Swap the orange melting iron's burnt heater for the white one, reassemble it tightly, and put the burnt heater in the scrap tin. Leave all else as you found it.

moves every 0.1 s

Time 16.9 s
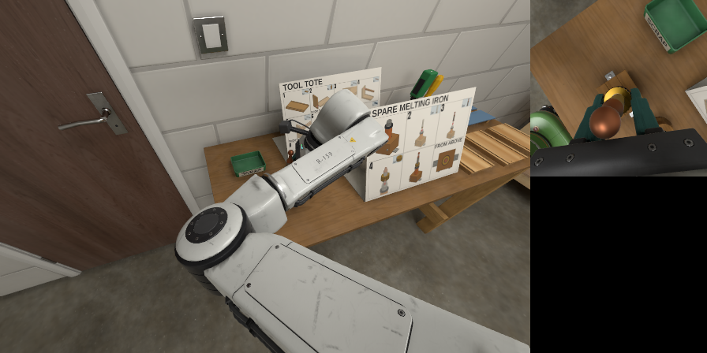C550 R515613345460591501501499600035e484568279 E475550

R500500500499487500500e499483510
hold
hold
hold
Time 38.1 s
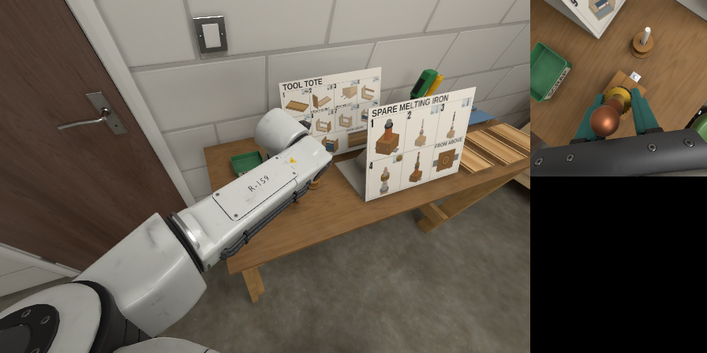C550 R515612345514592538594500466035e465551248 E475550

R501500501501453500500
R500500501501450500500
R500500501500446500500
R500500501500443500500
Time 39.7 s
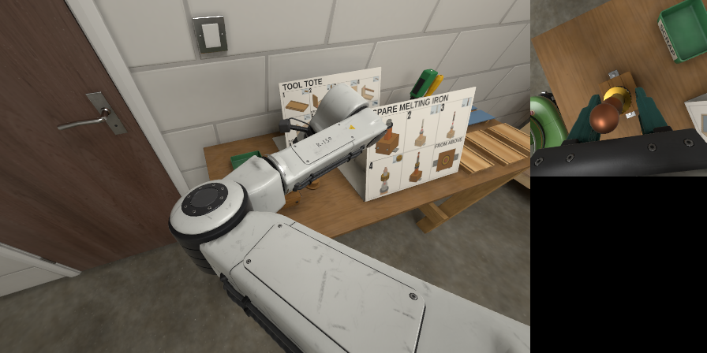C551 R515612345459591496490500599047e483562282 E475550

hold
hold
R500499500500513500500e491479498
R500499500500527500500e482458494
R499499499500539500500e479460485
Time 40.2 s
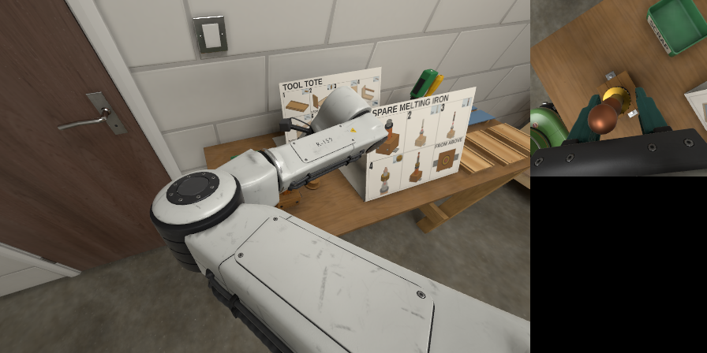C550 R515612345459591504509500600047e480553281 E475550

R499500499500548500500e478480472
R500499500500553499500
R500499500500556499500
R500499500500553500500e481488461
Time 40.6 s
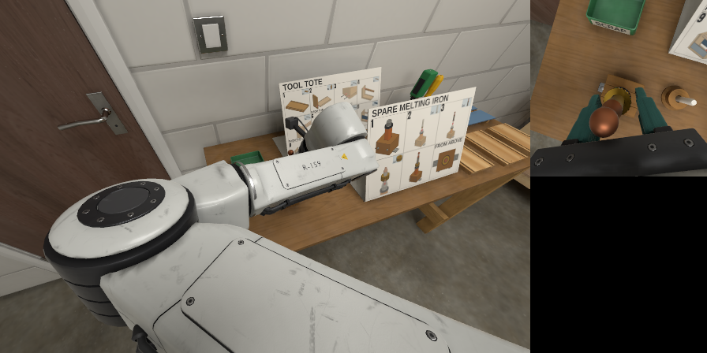C551 R515612345474591531576500565047e470545267 E475550

R500500499500547500500e486501463
R500500500500543500500e489506466
R500499500500541499500e492506471
R500499500500540499500e494506475
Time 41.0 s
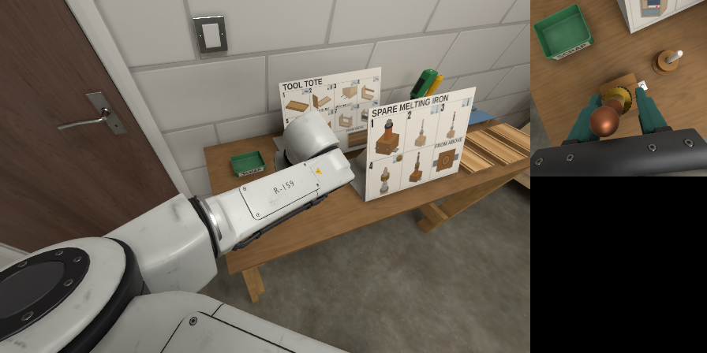C551 R515612345498592540600500504047e465545253 E475550

R500499500501540500500e496502482
R500499501501539500500e498503489
R500500501500539500500e500502498
R500500500500539500500e500494504
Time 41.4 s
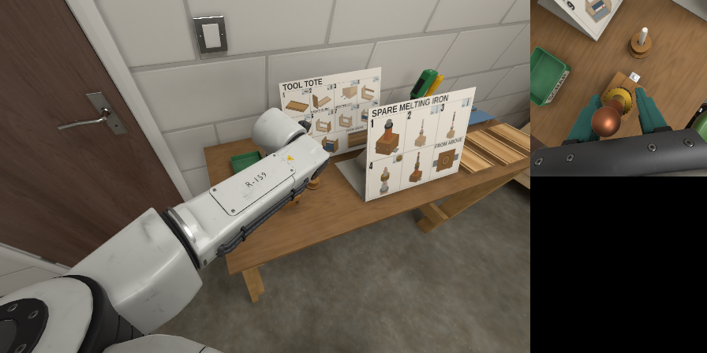C551 R515612345521591535585500448047e464547248 E475550

R500500499500540500500e502496511
R500499499500541500500
R501500500500543500500e506497524
R500499500500546501500
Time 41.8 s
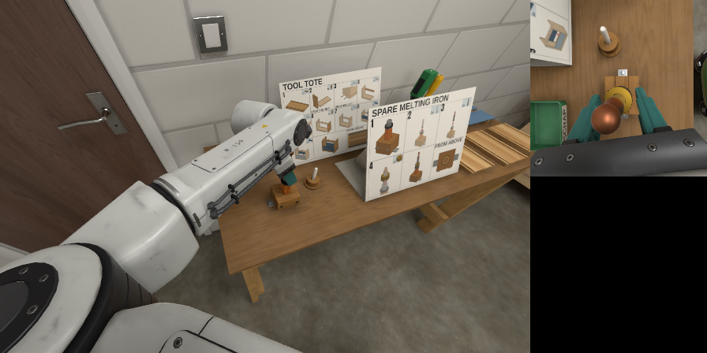C550 R515612345537591517540500408047e466545255 E475550

R501500499500549501500
R500499499500553500500
R500500500499556500500
R500500500500558501500
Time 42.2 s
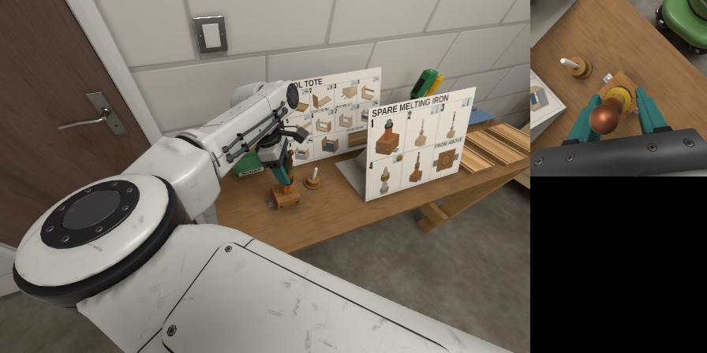C551 R515612345538591485464500407047e472543271 E475550

R501500500500558501500
R500500500500558501500
R500500500500558501500
R499500499500558501500
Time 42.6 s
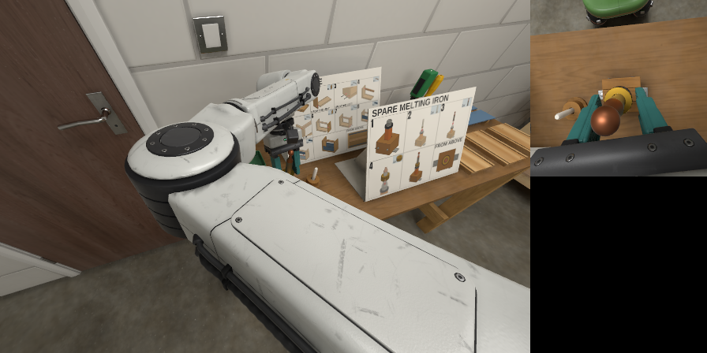C551 R515612345518591464409501458047e481542287 E475550

R500499500500556501500e514487518
R500499500500546501500e510481513
R500500500500533500473
R500500500500518500500
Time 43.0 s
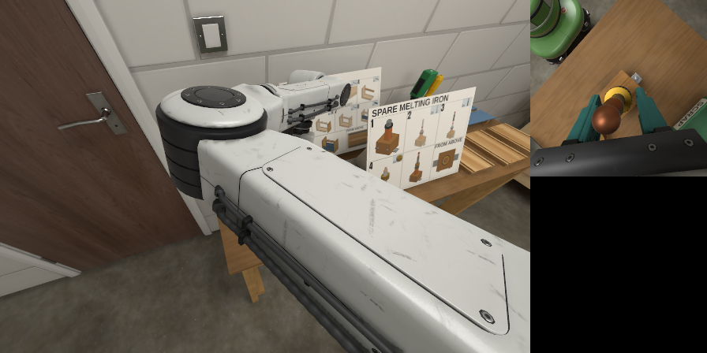C550 R515612345486592462406500535047e486536293 E475550

R500500500500507500500
hold
hold
hold
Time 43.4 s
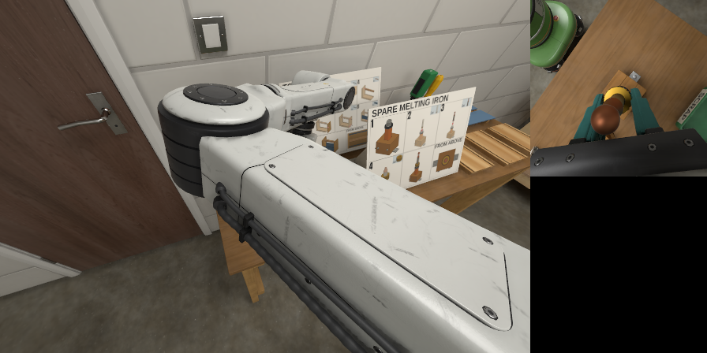C551 R515612345483591463409500541035e486536293 E475550

hold
hold
R500500500500488500500
R500500500500475500500
R500500499500461500500
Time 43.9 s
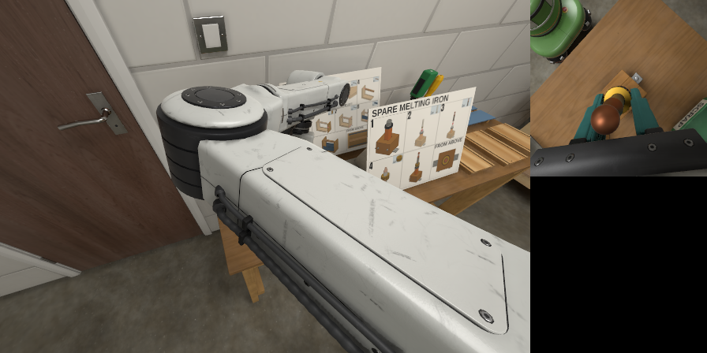C551 R515612345490591461403500524035e486537292 E475550

R500500499500451500500
R500500499500447500500
R500500499500446500500
R500500499500445500500
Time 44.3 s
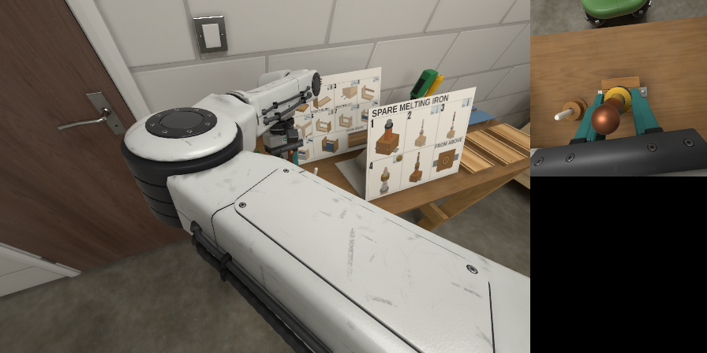C551 R515612345520591465414500450035e480539285 E475550

R501500500500445500500
R501499500500446500500e478497463
R500498500500448500500e479501460
R500498500500457500500e484511464
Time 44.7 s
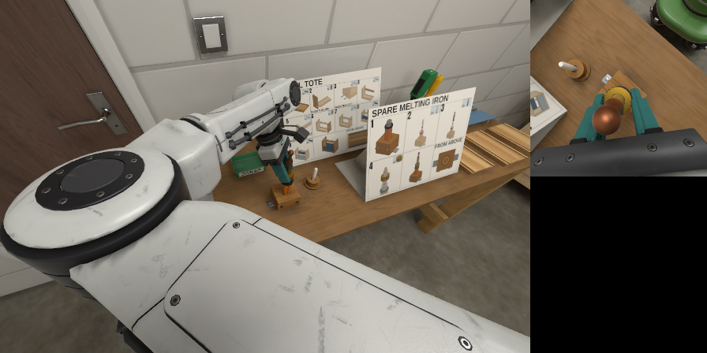C550 R515612345539592491477500403035e470539269 E475550

R500498500500469499500e490516473
R501498500500483499500
hold
hold
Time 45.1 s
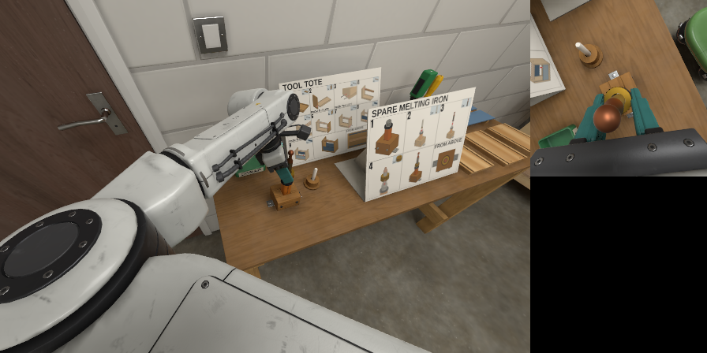C551 R515611345541591502506500400035e468543262 E475550

hold
R500501500500500500512
R500502500
R500502500
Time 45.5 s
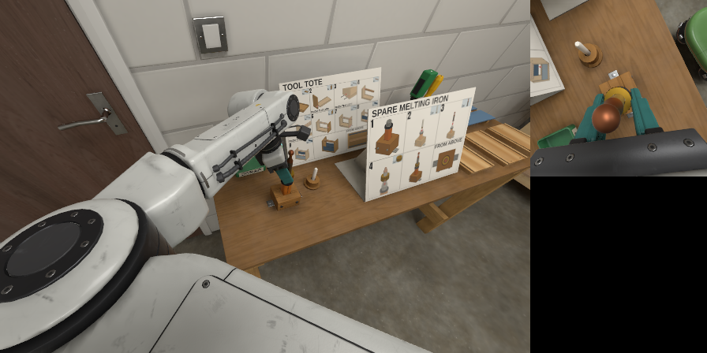C551 R515612345541591502506500400035e468543262 E475550

hold
hold
R500499500
R499493500500501500500
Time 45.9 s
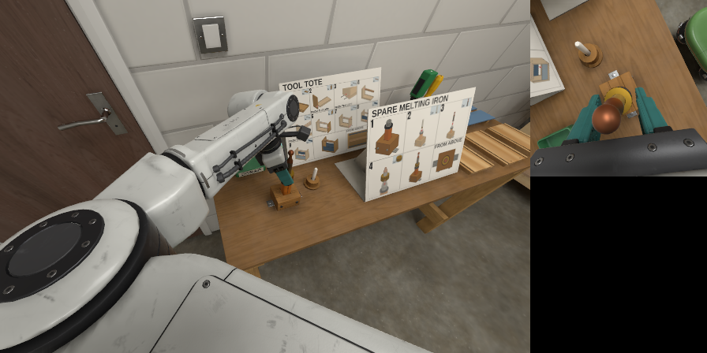C551 R515612345541591502506500400047e468543262 E475550

R498486499500503499500e499499498
R498481499500509501500e501500503
R499479499501516505500e503495509
R501483500502522513500e506489517
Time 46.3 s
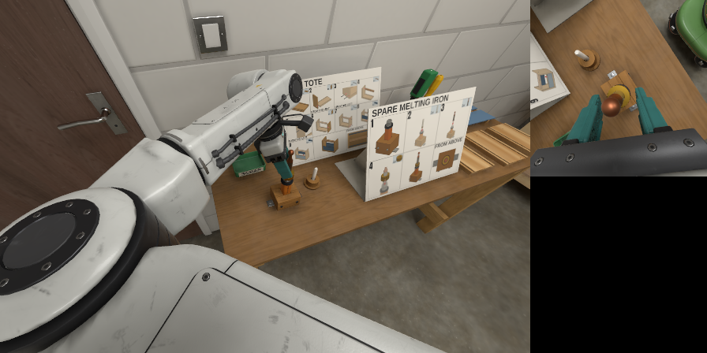C551 R514604345536593497489501401047e468542264 E475550

R501491499504526522500e507487519
R501496500508528528500e507489517
R501498500511528529496e505487512
R499499502515527529500
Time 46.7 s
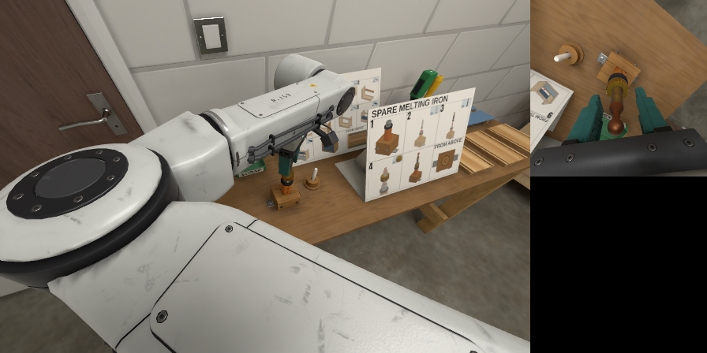C550 R514602345495600503449500414047e471537270 E475550

R498501503518526528491
R497500504521525525500
R497499505523525522488
R500499501500500500500
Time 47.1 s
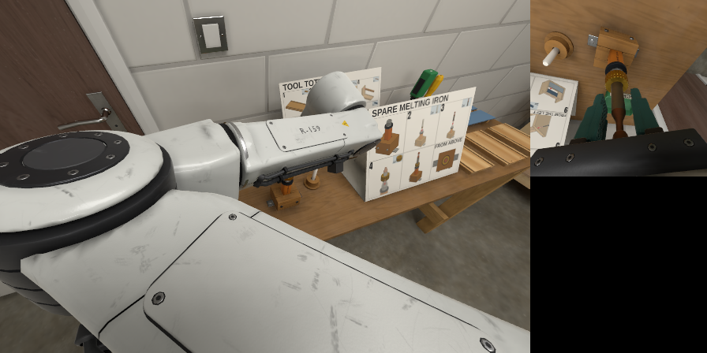C551 R514603346476594523431500427035e471533270 E475550

hold
hold
R499500500
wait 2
Re499507499
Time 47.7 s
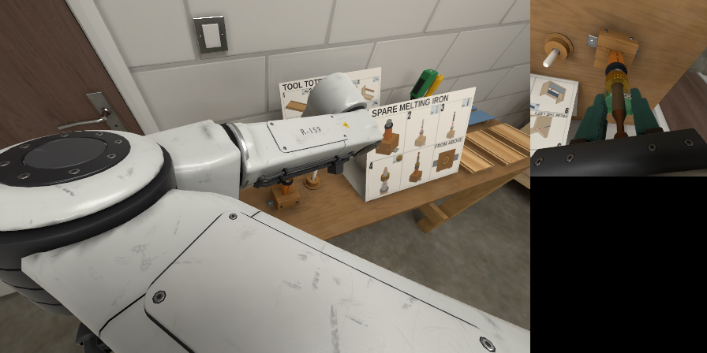C551 R514603346475594524430500428035e471533270 E475550

Re499519497
Re499527495
Re501521498
hold
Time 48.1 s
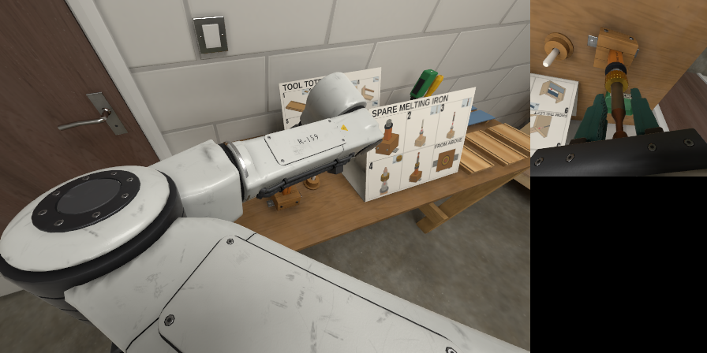C550 R514603346476594523431500428035e470542269 E475550

hold
hold
R501499500
R504499501 B500500502
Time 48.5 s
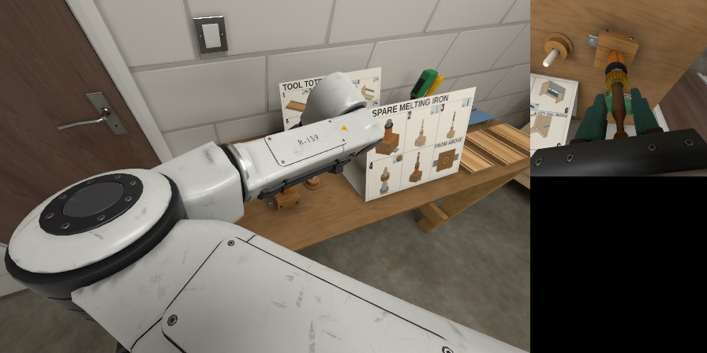C551 R514603346476594523431500428035e471542269 E475550

R507500502500501500500 B500500505
R509500503500502500500 B500500507
R513500505500502500500 B500500509
R516500506500502500500 B500500511
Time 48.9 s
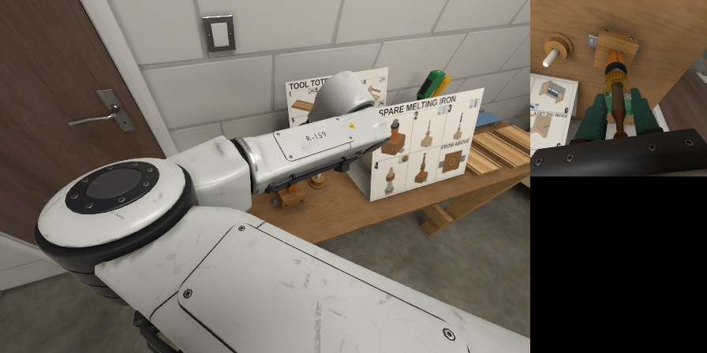C551 R519603348476594524429500430035e473542273 E475550

R519500506500503500500 B500500513
R521499507500503500500 B500500515
R524499508500503500500e511503518 B500500516
R527499508500504500500e513506519 B500500518
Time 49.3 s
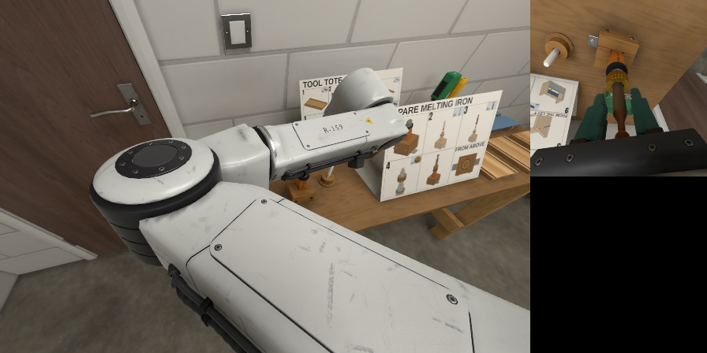C551 R529602351477594525426500433035e477542280 E475550

R529500508500504500500e514503520 B500500520
R530500508501504500500e515502520 B500500521
R531500508500505500500 B500500521
R532499508500505500500 B500500522
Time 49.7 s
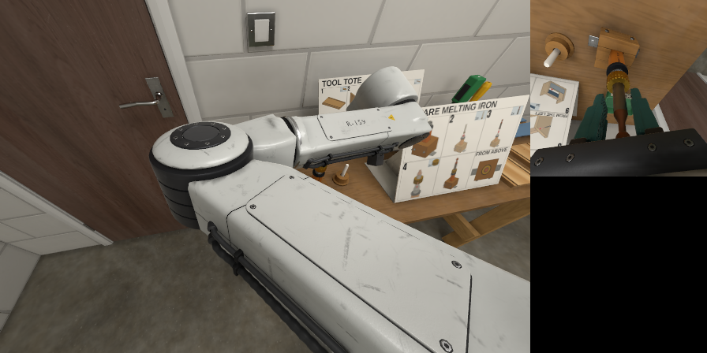C551 R542603354479594526421499438035e484544289 E475550

R534499507500505500500 B500500523
R534500506500505499500 B500500523
R533500506500505499500 B500500523
R533500506500505500500 B500500522
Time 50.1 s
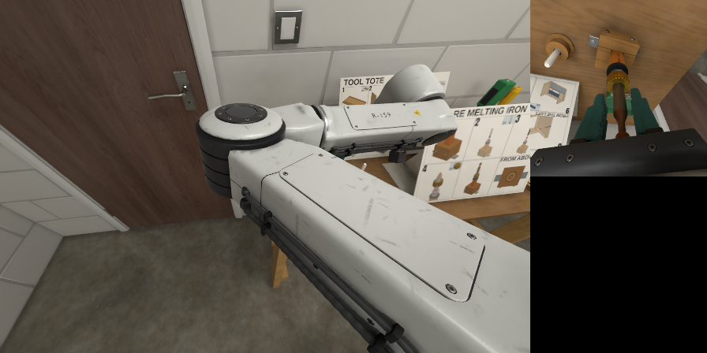C551 R557603357481594528417500444035e493544298 E475550

R533499505501504500500 B500500522
R532499504501504500500e521505516 B500500521
R529500503500504500500e519503514 B500500520
R528500502500504500500e520501514 B500500519
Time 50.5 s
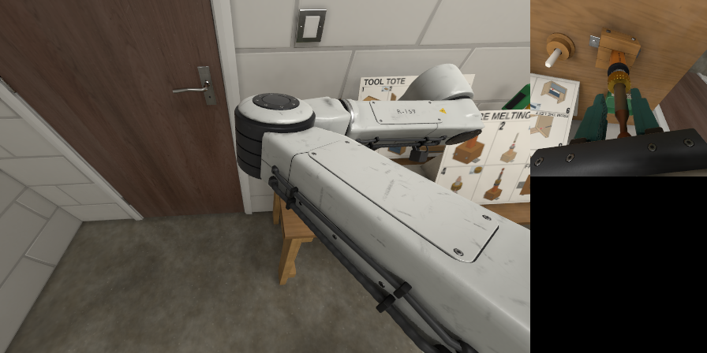C551 R570603359483594529414500449035e502544306 E475550

R525499502500504500500 B500500517
R523500501500504500500 B500500516
R520499501500503500500 B500500514
R518499501500502500500 B500500512
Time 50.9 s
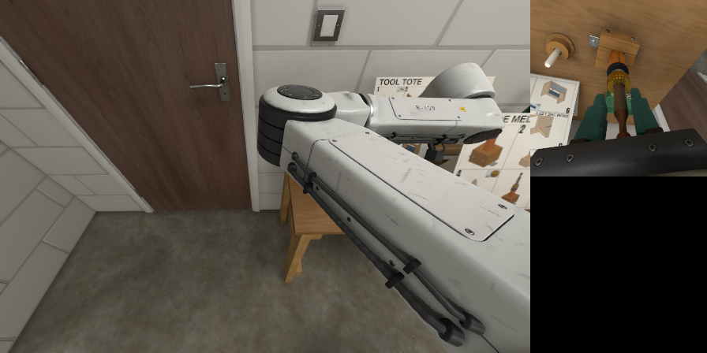C551 R580602360484594530411500454035e509544310 E475550

R515500501500502500500 B500500510
R511500500 B500500507
R507500500500501500500 B500500505
R504499500
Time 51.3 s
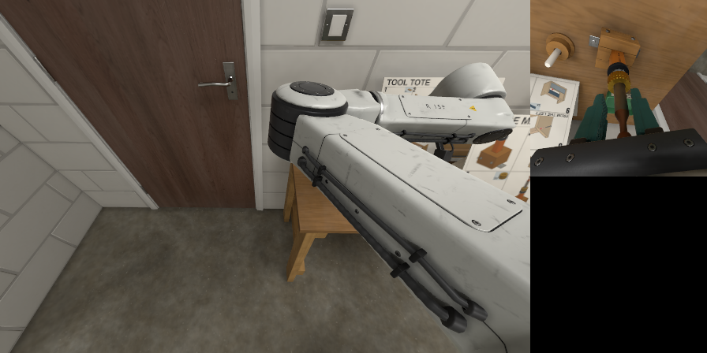C551 R584603360484594530410500456035e512544312 E475550

hold
hold
hold
R500500501504505502500
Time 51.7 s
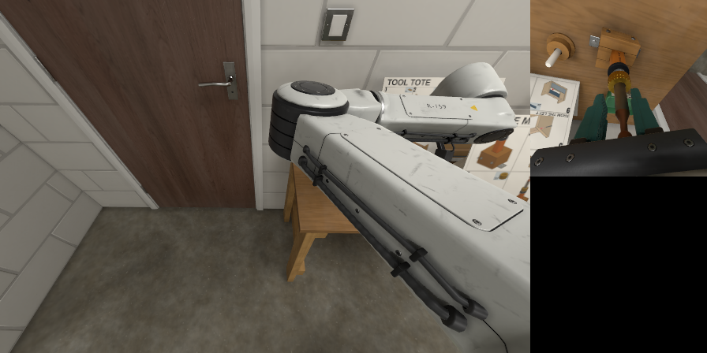C551 R584602360485594531410500456035e513544312 E475550

R499499502508512503500
R498499502514521504500
R498499503518527505500
R500499503518525503500
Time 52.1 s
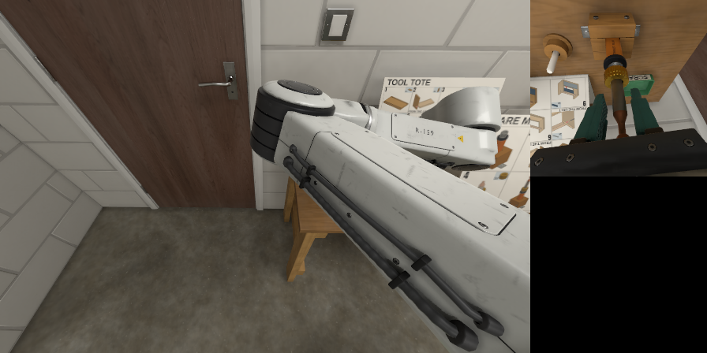C551 R583602361493583555401500487035e507542309 E475550

R501498502515520501500
R500499501509513500500
R500500500504506500465
R500500500502502500500
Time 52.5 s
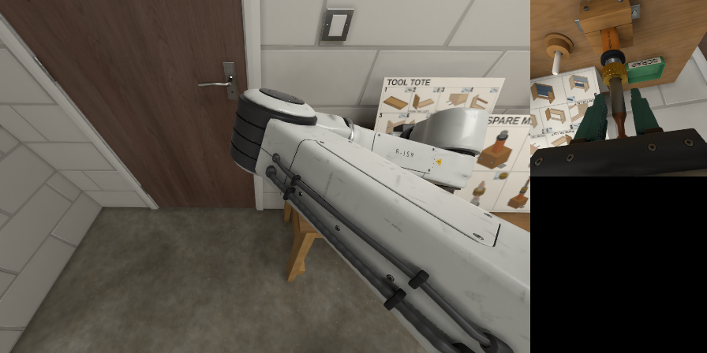C551 R584602361502576565400500504035e500543305 E475550

R501499500501501500500
hold
R500500500
hold
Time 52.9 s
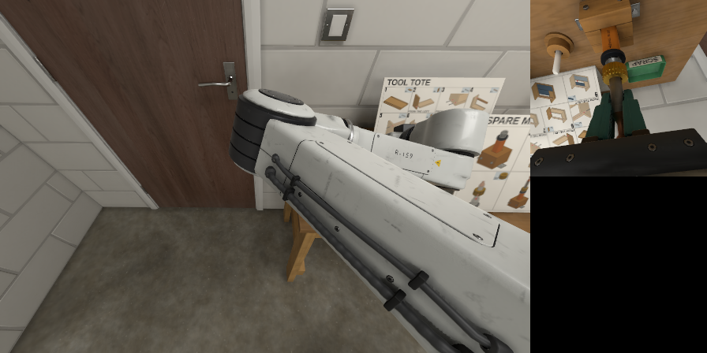C551 R584602362503576565400500504017e500543305 E475550

hold
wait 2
R500496500
R500489500
R500478500
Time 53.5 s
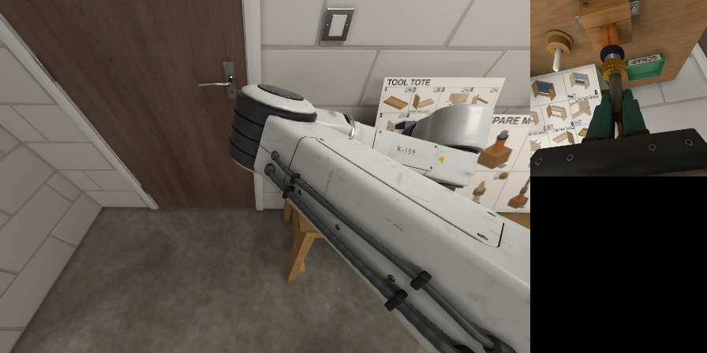C551 R584599362503576565400500504016e500541305 E475550

R500471500e498484500
R500465500
R500464499
R497470497500498500500
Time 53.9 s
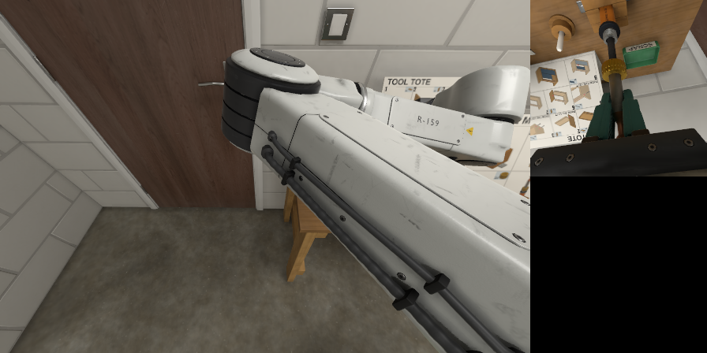C551 R583584361502576565400500504016e499532304 E475550

R491481496500494500500
R481500491501488500500
R471518485500482500500
R463530480500477500500
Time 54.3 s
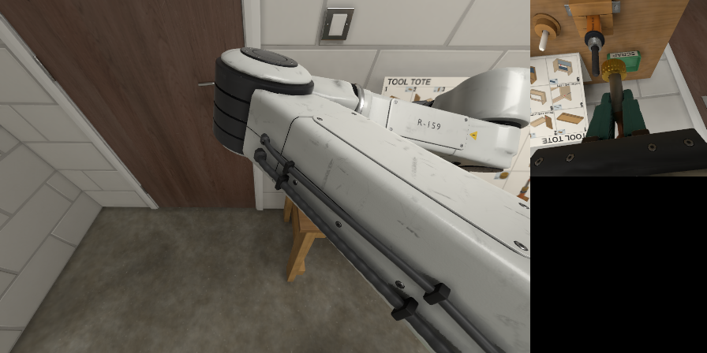C551 R574586356489576564401500483016e497532303 E475550

R459535478500474500500e495530494
R460538478500474500500e494521494
R463539479500475501500e500501500
R467539481500478501500e502497502
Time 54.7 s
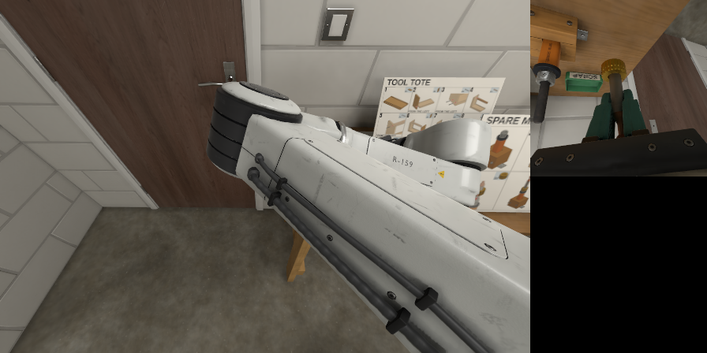C551 R559602348468576557413500451016e495539301 E475550

R472539484500481500500
R479539488500487500500
R487537491500492500500
R494534495499496500500
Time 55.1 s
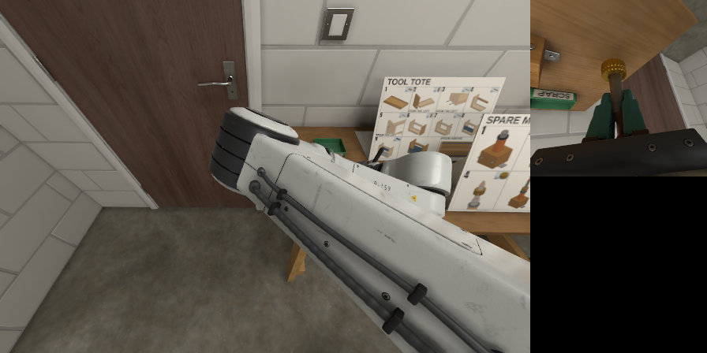C551 R549620343456576549425500433016e495546300 E475550

R499530498
R501524500500500500500
R500518500
R500513500
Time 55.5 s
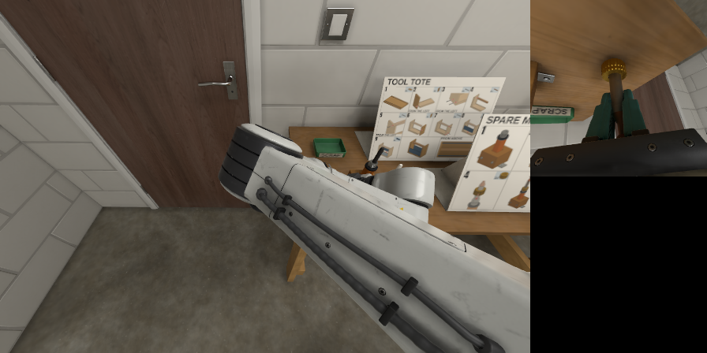C551 R549630342456576548426500433016e497553300 E475550

R500510499
R501507499
R501504500
R500502500
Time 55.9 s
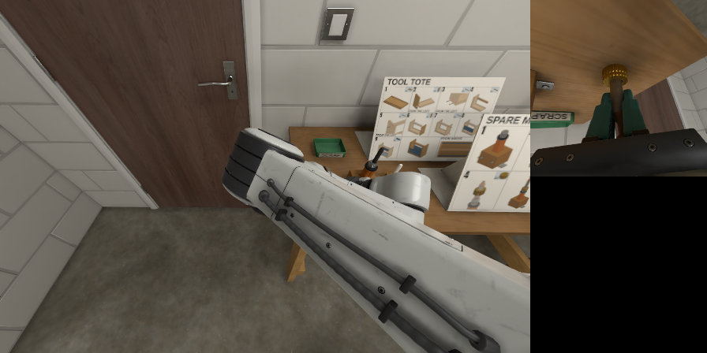C550 R549633343456576549426500433016e498554300 E475550

hold
hold
R500500500
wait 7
R500500500500500500518
hold
hold
hold
hold
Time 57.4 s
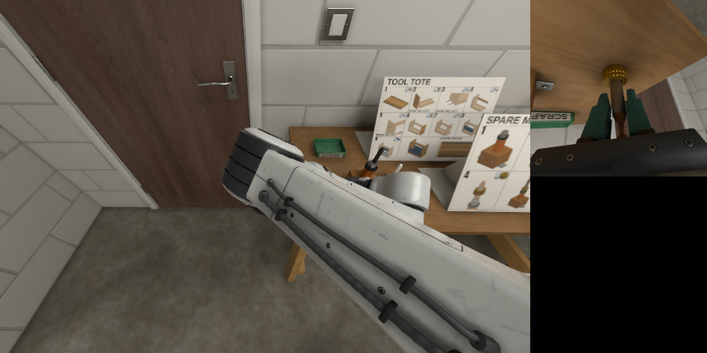C551 R549633343456576548426500433029e498554300 E475550

hold
hold
hold
R500498500
R500494500
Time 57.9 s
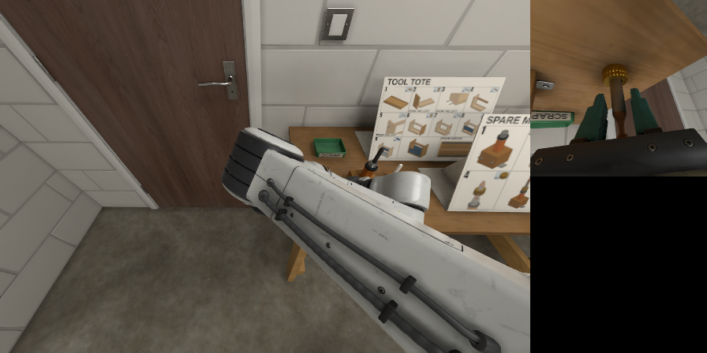C551 R549632343456576548426500433034e498554300 E475550

R500488499
R500478499
R500468500
R501463501500501500500
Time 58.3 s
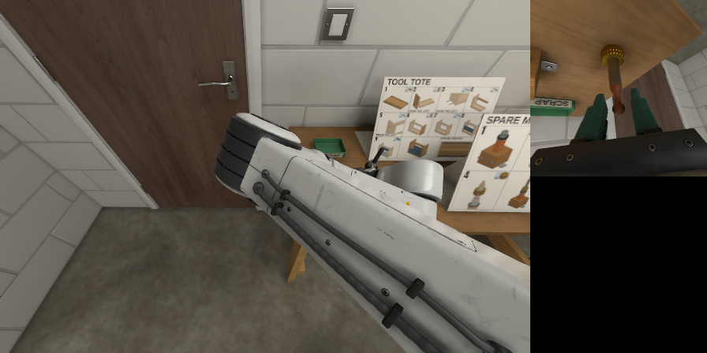C551 R549622342457576549425500433034e496549300 E475550

R506461502500505500500
R517461506500514500500e497474501
R529462510501524500500
R541466513501534501500
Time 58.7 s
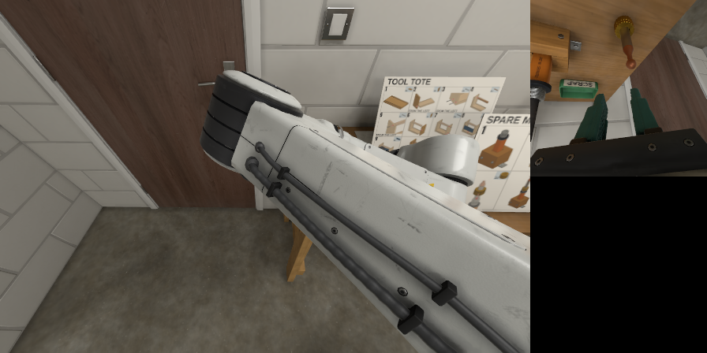C551 R558605346471575559410500456034e494537301 E475550

R550470515501541501500
R552475515501542500500
R547481514501538500500
R535492514501528499500
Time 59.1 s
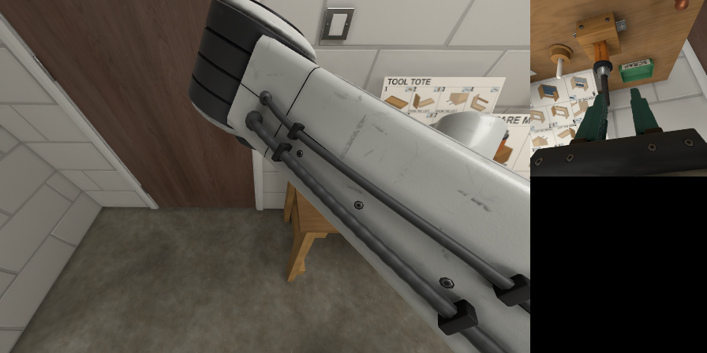C551 R579596352507574566401499512034e495524301 E475550

R522502515501517499500
R511511516
R506516515500502499500
R503515513
